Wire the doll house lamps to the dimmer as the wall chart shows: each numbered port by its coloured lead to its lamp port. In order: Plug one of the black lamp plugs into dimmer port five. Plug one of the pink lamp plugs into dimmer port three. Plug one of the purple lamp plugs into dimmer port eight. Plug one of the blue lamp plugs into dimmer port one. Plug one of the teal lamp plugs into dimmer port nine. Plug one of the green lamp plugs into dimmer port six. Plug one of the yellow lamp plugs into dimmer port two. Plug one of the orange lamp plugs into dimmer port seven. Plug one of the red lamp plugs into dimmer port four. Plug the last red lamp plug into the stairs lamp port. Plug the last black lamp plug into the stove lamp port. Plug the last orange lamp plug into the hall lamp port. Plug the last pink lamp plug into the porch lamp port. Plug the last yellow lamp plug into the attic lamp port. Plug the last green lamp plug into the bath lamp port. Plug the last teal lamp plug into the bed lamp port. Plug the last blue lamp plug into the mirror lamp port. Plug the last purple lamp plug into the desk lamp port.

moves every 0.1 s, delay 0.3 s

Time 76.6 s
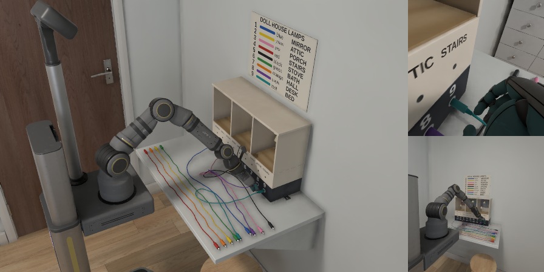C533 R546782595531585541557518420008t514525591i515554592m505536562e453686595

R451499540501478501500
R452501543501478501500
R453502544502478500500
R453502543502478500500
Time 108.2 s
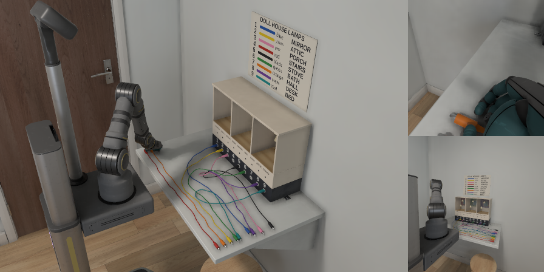C533 R434796678461582542587517547009t514525590i515555591m506537562e425684612

R503503501504500493500
hold
R501501499
Rt500499500
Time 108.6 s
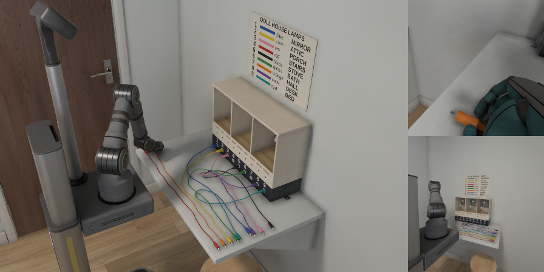C533 R436798679472583548588502548008t514525590i515555591m506537562e422687615

hold
Rt500502500i500498500
Rt499504501i500496501
hold
Ri500496500
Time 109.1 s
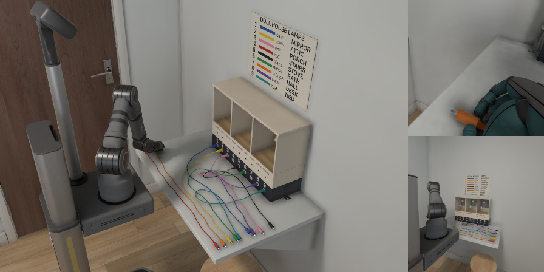C533 R437798679473583549588500548009t515524590i515554591m506537562e421687615

Rt500502500i501495500
Ri501495500
Rt500500499i501497499
Rt500507495i501492495m500500498
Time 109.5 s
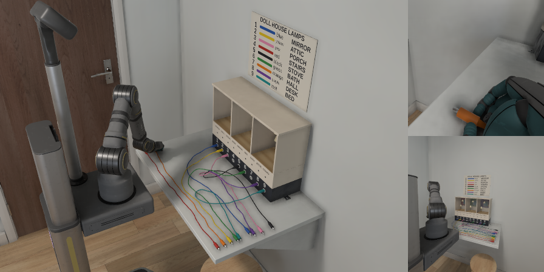C533 R437798679473583549588500548004t515527591i515551592m506537562e421687615

Rt501514492i502487491m500500497
Rt501516491i503487491
R501498499500501500500t502515493i503487492m500500497
R503486499500503500500t501510496i501491495
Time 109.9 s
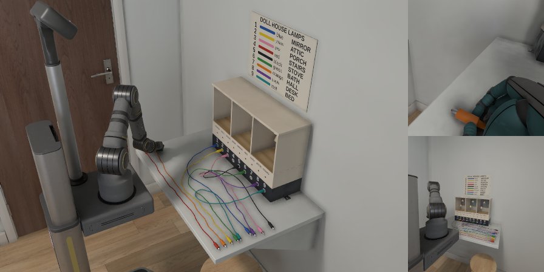C533 R437798679473583549588500548002t515528590i515547591m506537561e421687615

R506471498500506500500t501507497i502493497m500500497
R513458496499512500500t500506498i501493497
R519452494499518500500m500500497
R523450493499522501500t501508497i501492496e471473471
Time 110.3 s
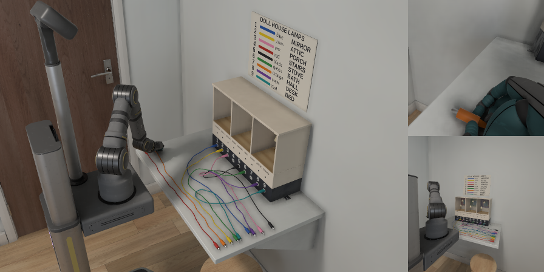C533 R438794679475583549589500545001t515529589i515548591m506537557e420684613

R525450492499523501500t502510496i502491495m500500498
R527453489499524502500t502511494i502489493m500501498
R531459484500524502500t502513493i502487492
R538471475500523502500t502514492i502486491
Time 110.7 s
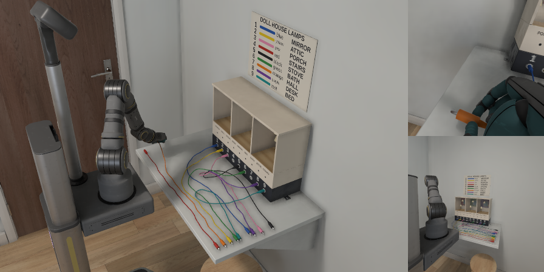C533 R444779677485584552596501526001t515529590i516548591m506537555e411674603

R545483466499522501500t502516491i501485489
R549494460499521501500t503516491
R550499457499520501500t503514492i503487491
R550503456499519501500t502510495i501490494m500500499
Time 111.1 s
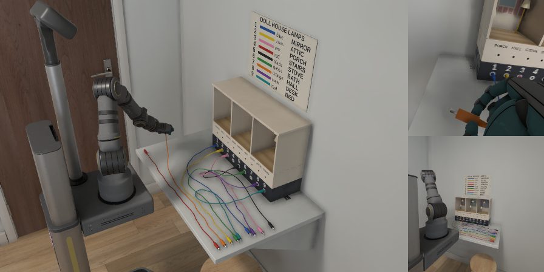C533 R456766671498584555600503499001t515529590i516547591m506538553e410669595

R551503456499518501500t502506497i501493496
R551504456499518501500
R551503456500518501500t502507497e510503504
R550503456500519501500
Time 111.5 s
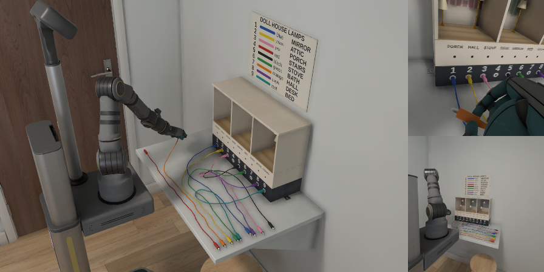C533 R473766656510584553597504475001t515529590i520547591m506538553e414668593

R550503456500519501500
R550503456499519501500
R550504456499518501500
R550504456499518500500
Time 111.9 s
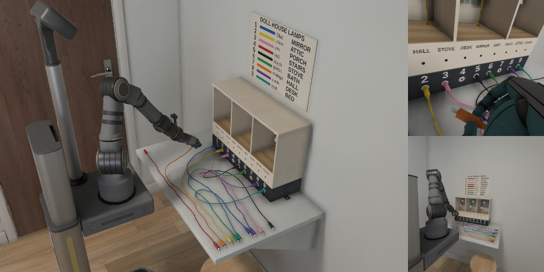C533 R491767641520585549589506454002t516528590i515547591m506538552e418669594

R550504456500518500500
R550507460500518501500t501508496
R548513464500517501500t502510495i502491495
R545521472500516501500t502512494i502490494
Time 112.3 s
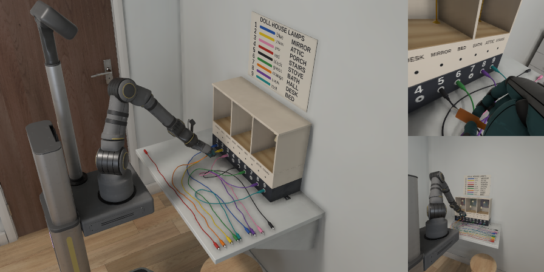C533 R509769625530585543576506436002t516528590i515547591m506538552e426672597

R541528480500514500500t502513493i503488493
R537534487500512500500t502515492i502486491
R533537491500510500500t502516491i502485490e532537516
R530536493500509500500e530536512
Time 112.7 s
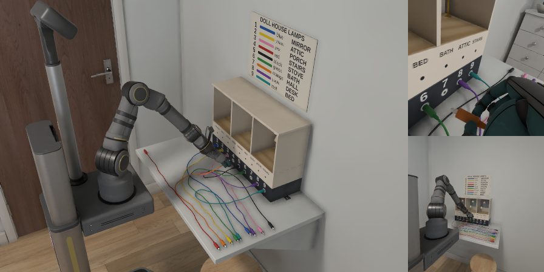C533 R526774613537586536561507421002t516528590i517547591m506538552e439680600

R527532496500508500500e527534508
R521522499e521525503
R515512502500503500500e514516500
R509504502e507508499
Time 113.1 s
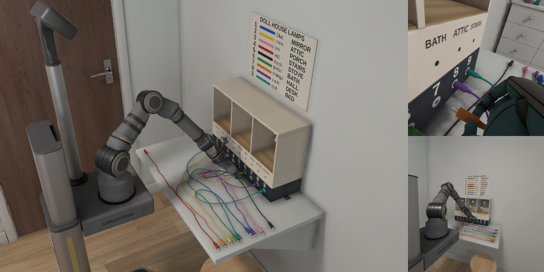C533 R539788609541586530550507414001t516529590i516547591m506538552e450692605

Rt501512494i502489493e502503500
Rt501507497i502493496
Ri501493496
Rt501507497
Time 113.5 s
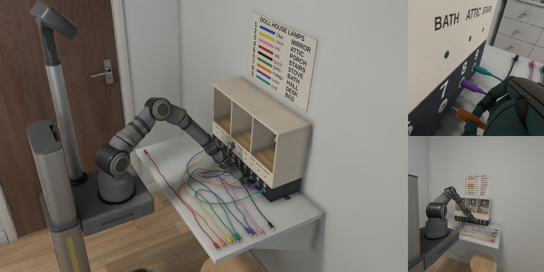C533 R543791610542586529547507412001t516529590i516547591m506538552e454696604

hold
hold
R500500500
hold
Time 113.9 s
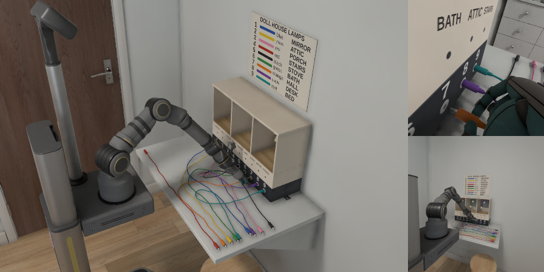C533 R543791610542586529547507412001t516528590i516547591m506538552e454696605

hold
R503500502500499501500
R506500504499498502500
R508500504
R508499504
hold
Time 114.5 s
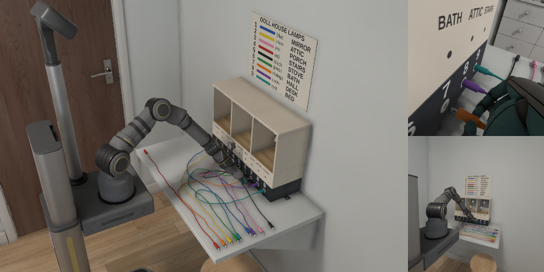C533 R544791611541587529548507413002t516528590i515547591m506538552e455697604

R503499502501500500500
Rt501509496i502492495
Rt501510495i502490494
Rt501512494i502488493
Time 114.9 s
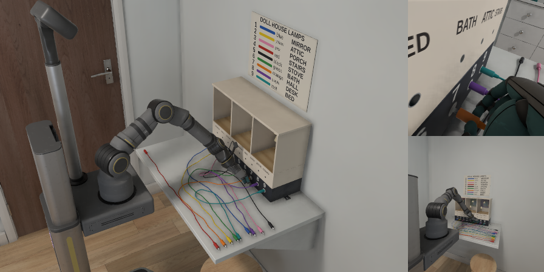C533 R545791612540587529549507413002t516528590i515547591m506538552e456697603

Rt502513493i502486491
Rt502515492i502485489
Rt503516492
hold
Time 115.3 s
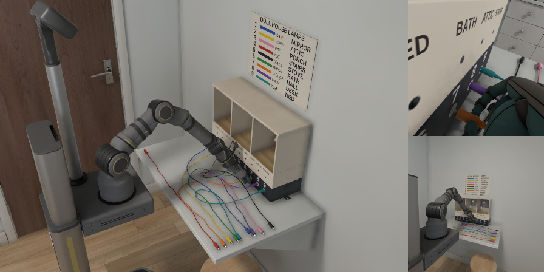C533 R545791611540587529548507413001t515529590i517548592m506538552e456698603

hold
R503500502500501500500
R504500503
R506500504500501500500
R508500505
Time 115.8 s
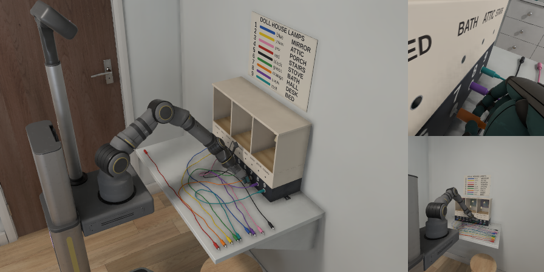C533 R545791612540587529548507413001t515529590i515548591m506538552e456698603

R508500506
R508500506
R507499506
hold
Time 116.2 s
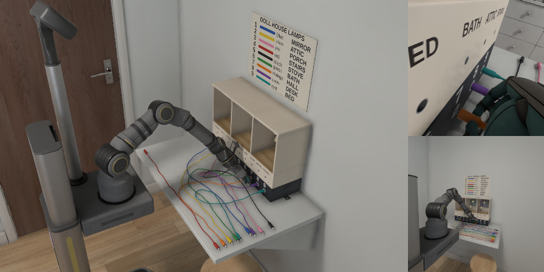C533 R547792612540587528547507412001t514529590i515548591m506538552e457699602

R501500502
R498500500
R497500499
hold
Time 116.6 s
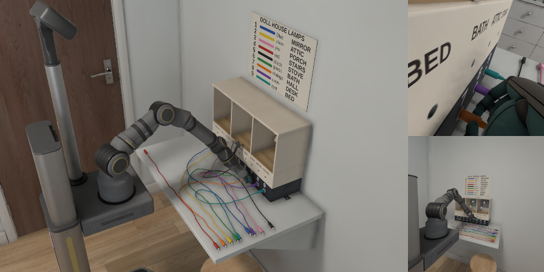C533 R547791613540587528547507412001t514529590i515548591m506538552e458699602

hold
Rt502511494i503488492
R499499500i503487492
Rt501510495i502489493
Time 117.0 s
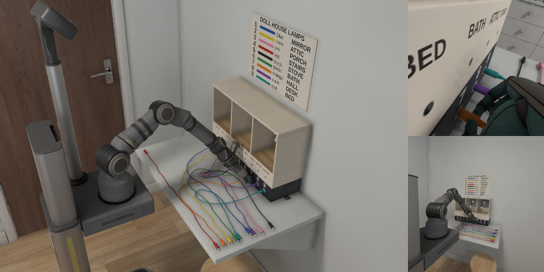C533 R547792612540587529547507412001t516529590i515548591m506538552e457699602

Rt501504499i501495498
Rt500499500i499500500
Ri498501499
Rt499498499i499502499
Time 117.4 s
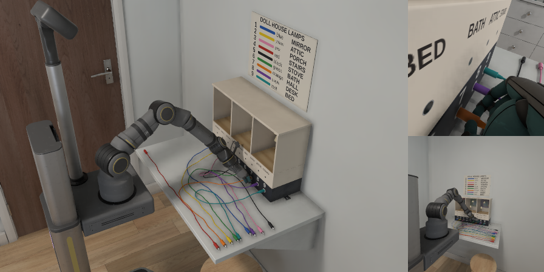C533 R547792612540587529547507412001t516529590i517548592m506538552e457698602

Rt500498499i500502499
Rt500496501i500503500
Rt500497501i500503500
Rt500499500
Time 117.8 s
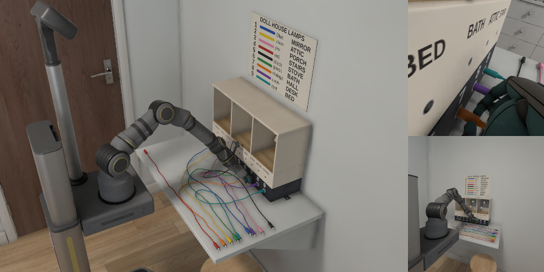C533 R547791613540587529548507412005t516527589i515551591m506538552e457698602

Rt499500500m500499504
Rt499500500i500501500m500498506
Rm500499506
Rm500500506
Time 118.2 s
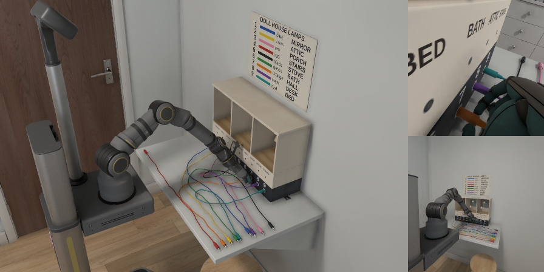C533 R546791613540587529547507412008t516525590i515554591m506538553e457698602

Rm500500505
hold
hold
hold
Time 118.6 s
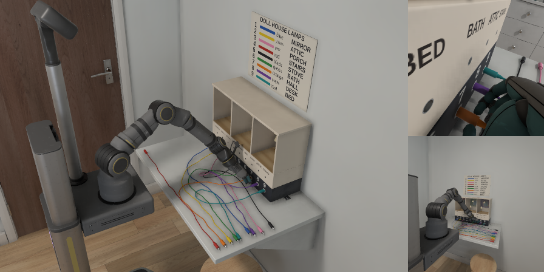C533 R546791613540587529547507412008t515525590i515554591m506536561e457698602

R500500500e503499496
Re505498492
R496492499
R489481498500498500500
R477474501500493499500
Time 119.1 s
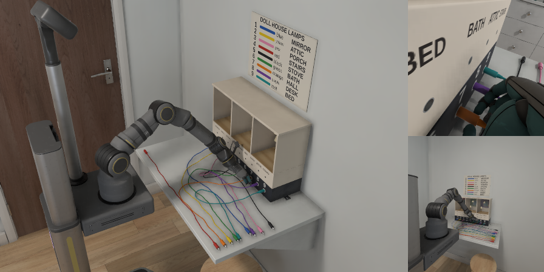C533 R546792613540587529548507412008t515525590i515554591m506536562e458698601

R464475507501486499500
R454480513501480499500
R449484517501478499500
R446489521501477499500
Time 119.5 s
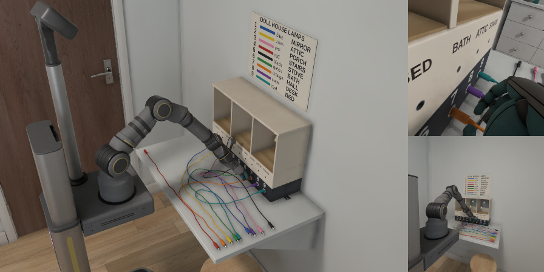C533 R538783614538586533557507418008t515525590i515554591m506536562e452689600

R444493524501478500500
R444498527500478500500
R445501529500478499500
R446502532501478499500
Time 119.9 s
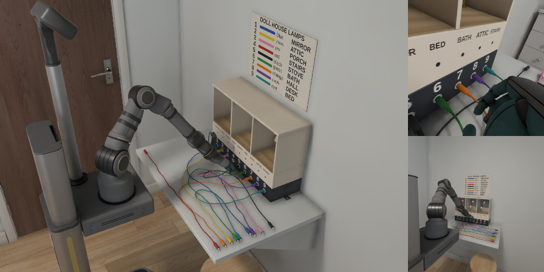C533 R521779621530585543575507434008t515525590i515554591m506536562e435680604

R446501535502478499500
R446501535501478499500
R446502534501478499500
R446502534501478499500
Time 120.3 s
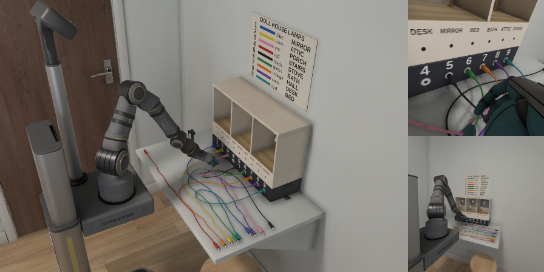C533 R501780632519585549590506456008t515525590i515554591m506536562e430674598

R446502534501479499500
R446502534501479499500
R446501534501479499500
R446501534501478499500
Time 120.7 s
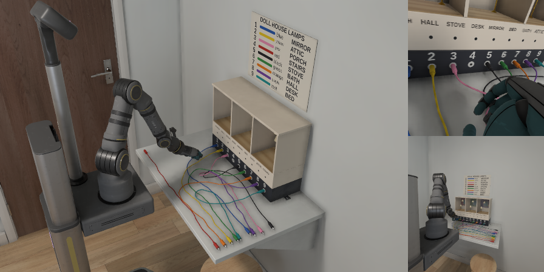C533 R479781646505584554599504484008t515525590i515554591m506536562e427672596

R446501534501478499500
R446503532501478499500
R446506529501478499500
R446510522501479500500
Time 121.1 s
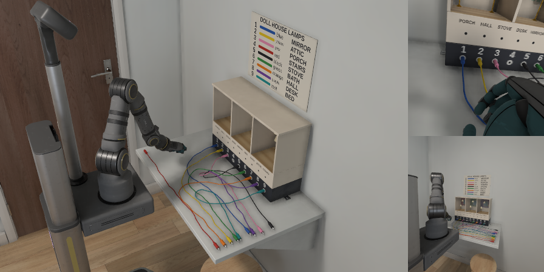C533 R462781657494584554600502507008t515525590i515554591m506536562e423672598

R447514515501479500500
R452516508501481500500
R459517503501483499500
R471513500501488500500
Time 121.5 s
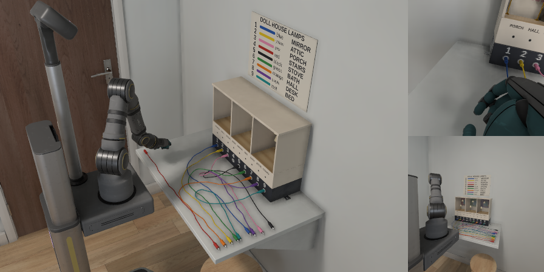C533 R442785666481584552595501532008t515525590i515554591m506536562e420674602

R484507499
hold
hold
hold
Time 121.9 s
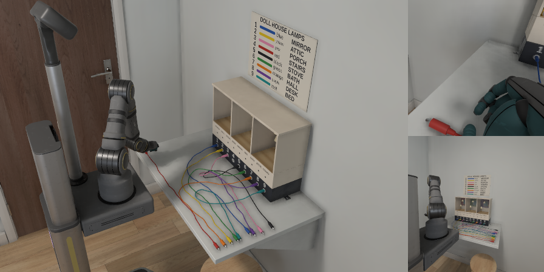C533 R430789667474583549588500547008t515525590i515554591m506536562e420677606

hold
hold
hold
R502499499
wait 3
R497504507
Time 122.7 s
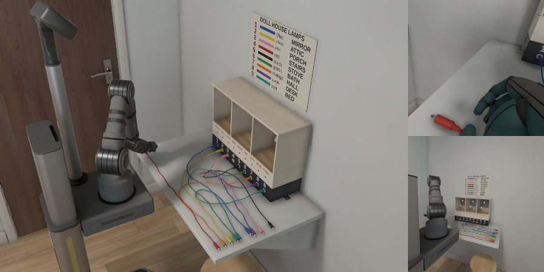C533 R430789667474583549588500547008t515525590i515554591m506536562e420677606

R493509514
R491514518500499500500
R491516517
R494516512e494516516
R497515506
